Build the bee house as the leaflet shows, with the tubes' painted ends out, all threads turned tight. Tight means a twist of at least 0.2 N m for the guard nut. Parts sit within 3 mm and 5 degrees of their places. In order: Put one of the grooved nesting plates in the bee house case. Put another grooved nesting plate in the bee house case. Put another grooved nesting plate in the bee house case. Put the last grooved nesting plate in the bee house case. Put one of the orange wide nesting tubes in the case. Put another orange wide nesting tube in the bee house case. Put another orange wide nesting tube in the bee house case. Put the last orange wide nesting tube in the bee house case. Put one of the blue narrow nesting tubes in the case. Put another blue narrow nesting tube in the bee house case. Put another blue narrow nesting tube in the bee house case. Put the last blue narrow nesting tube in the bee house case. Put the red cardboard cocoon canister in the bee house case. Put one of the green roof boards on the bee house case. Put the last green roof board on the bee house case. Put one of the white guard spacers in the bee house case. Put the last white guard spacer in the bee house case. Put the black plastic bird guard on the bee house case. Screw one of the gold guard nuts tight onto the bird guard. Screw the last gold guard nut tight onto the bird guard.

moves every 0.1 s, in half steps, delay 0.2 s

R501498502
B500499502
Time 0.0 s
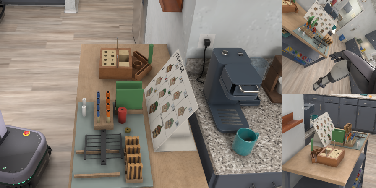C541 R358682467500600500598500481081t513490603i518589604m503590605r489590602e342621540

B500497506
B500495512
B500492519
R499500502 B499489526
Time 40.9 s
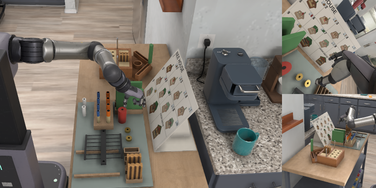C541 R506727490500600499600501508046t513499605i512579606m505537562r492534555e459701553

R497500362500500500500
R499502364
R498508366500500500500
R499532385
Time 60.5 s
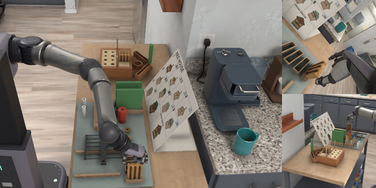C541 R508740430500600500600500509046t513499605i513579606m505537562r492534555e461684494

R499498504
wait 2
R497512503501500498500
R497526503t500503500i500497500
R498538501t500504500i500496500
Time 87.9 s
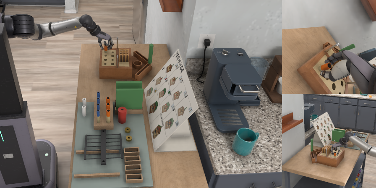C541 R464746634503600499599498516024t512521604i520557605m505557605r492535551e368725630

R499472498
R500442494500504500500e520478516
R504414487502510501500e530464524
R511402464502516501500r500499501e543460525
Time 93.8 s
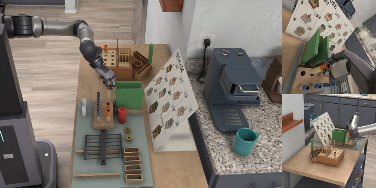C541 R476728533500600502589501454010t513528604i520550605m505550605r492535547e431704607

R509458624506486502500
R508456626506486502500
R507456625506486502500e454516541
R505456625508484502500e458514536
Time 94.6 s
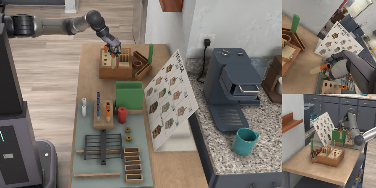C541 R479714574496600507595506469010t513528604i520550605m505550605r492536547e417709621

R494456624506486502500e450456550
R494456624506486502500e448448547
R493460623505484504500e451452540
R493478621505482504500e453466532
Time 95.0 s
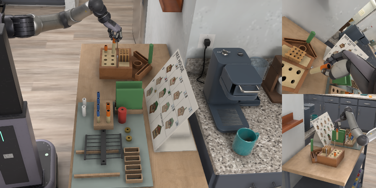C541 R479707597494599510597508477010t513528604i520550605m505550605r492536547e409704630

R493506613505482504500e456490522
R494554582505482504500e459520513
R496594547505482504500e465538504
R497616516505484504500e471548498
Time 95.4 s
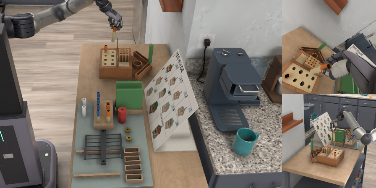C541 R478705618490599511599511487010t513528604i520550605m505550605r492536547e401698636

R498616501505486504500e476546495
R499594498e486540492
R499566496502494501500e492526493
R499536496
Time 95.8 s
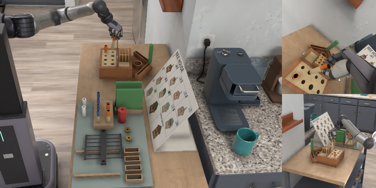C541 R477726622487598513599514497010t513528604i520550605m505550605r492536547e394706636

hold
R497504497
hold
hold
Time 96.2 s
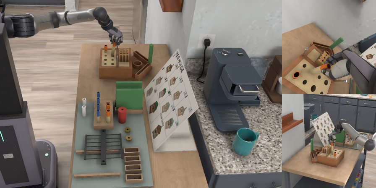C541 R477730622486598513599514499010t513528604i520550605m505550605r492536547e393708636

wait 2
R499502496
R499506496502500499500
R503506490
R505504491501500498500
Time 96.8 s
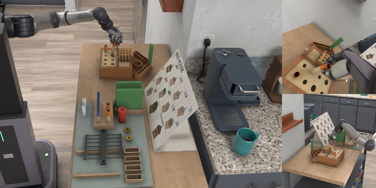C541 R477731622487598513599514499010t513528604i520550605m505550605r492536547e393708636

R497502497492500491500
R485502508484500483500
R474504517480500475500
R471504521480500475500e438548492
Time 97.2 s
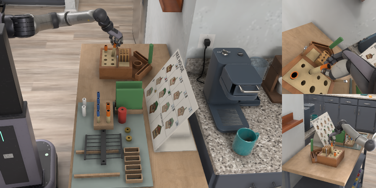C541 R478732621491599510600509498010t513528604i520550605m505550605r492536547e390710636

R479504515484500483500
hold
hold
hold
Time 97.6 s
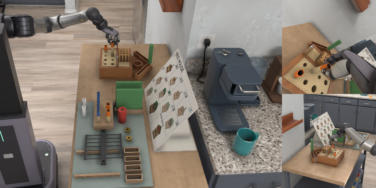C541 R474733624502600500600498498010t513528604i520550605m505550605r492536547e382716635

hold
R498520499
R498540499
R498558499
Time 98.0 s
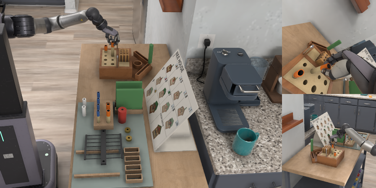C541 R474733624502600500600498498010t513528604i520550605m505550605r492536547e381717634

R498560499t499507498m500496498e490526484
R498552499t500502500i500498500m500499500e494524486
R499536498t500499500i500501500m500501500e497518489
R499518498500500500500t500498500i500503500m500502500e502510494
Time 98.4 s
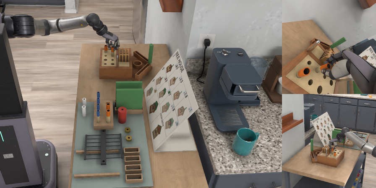C541 R474743625502600500600498498010t513527604i520550605m505550605r492536547e379719633

Rt500497500i500504500m500504500
Rt500496500i500505500m500505500
Rt500496500i500505500m500506500r500499504
hold
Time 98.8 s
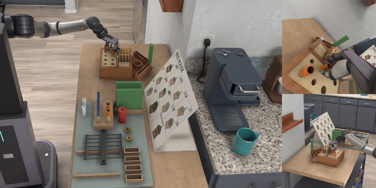C541 R474746625502600500600498498018t513524604i520554605m505554605r492536547e378722632

Rr500499504
Rt500499500m500502500r500499505
R499486498m500502500
R499468496r500500504
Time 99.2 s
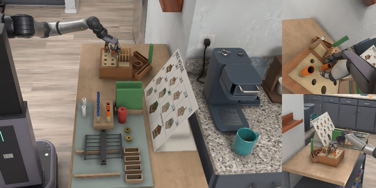C541 R474746625502600500600498498023t512521604i520558605m505557605r492534551e378722632

R501438490r500500502
R501410482500502500500e533464516
R505404456500504500500m500499500e544464513
R510416424500506500500e559468505
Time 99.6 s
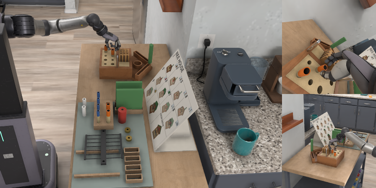C541 R475740624502600500600498498025t512521604i520558605m505559605r492534555e379720633

R517444393502506501500e570476496
R521470375499506502500e577486487
R521490366499506502500e582490478
R520500364499506502500e581494472
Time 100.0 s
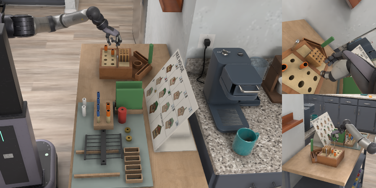C541 R477726611502600500600498495024t512521604i520558605m505558605r492534555e388714635

R518500363e583492466
R516500363500506500500e585490461
R511500364e584486456
R507502364500506500500e584484450
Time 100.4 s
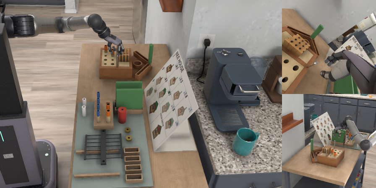C541 R481726588501600500600499492024t512521604i520558605m505558605r492534555e402712630

R501502365e581480445
R497502363500506500500e579476438
R493500362500506500500e576472433
R489500363500506500500
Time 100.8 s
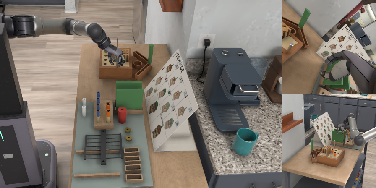C541 R482727562501600500599499489024t512521604i520558605m505558605r492534555e420708619

R484500364
R480502365500504500500
R480504365500506500500
R479508367
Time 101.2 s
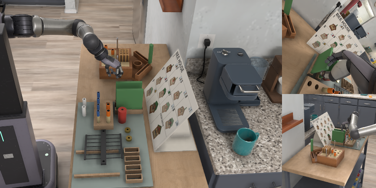C541 R481727541500600500599500486024t512521604i520558605m505558605r492534555e430703609

R482528380500506500500
R484552401500506500500
R488566436
R493560467498504501500
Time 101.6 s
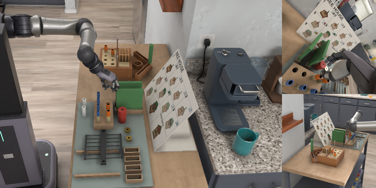C541 R477730519500600501599500483024t512521604i520558605m505558605r492534555e440694593

R498540487
R497522495
hold
hold
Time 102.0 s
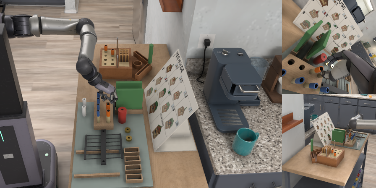C541 R477739513500600500598500481024t512521604i520558605m505558605r492534555e442690587

hold
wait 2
R498514499501500498500
R498530499t500504500i500496500m500496500
R498542499i500495500
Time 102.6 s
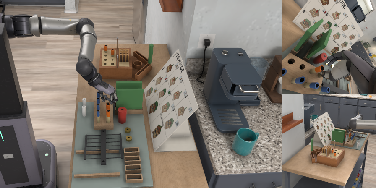C541 R476740513500600500598500481024t512521604i520558605m505558605r492534555e442690587

R499542498t500504500i500495500m500495500
R499528498t500504500i500495500m500495500
R499514498i500495500m500496500
Rt500504500i500495500m500495500
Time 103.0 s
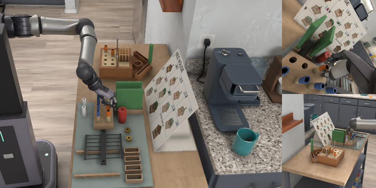C541 R476747513500600500598500481015t513525604i520552605m505553605r492534555e442690586

Rt500499500i499498500m501500500
Rt500504499i499498499m500499499
R498498499t501509497i499497498m500497498r500500498
R498482499t501513496i499496498m499496498
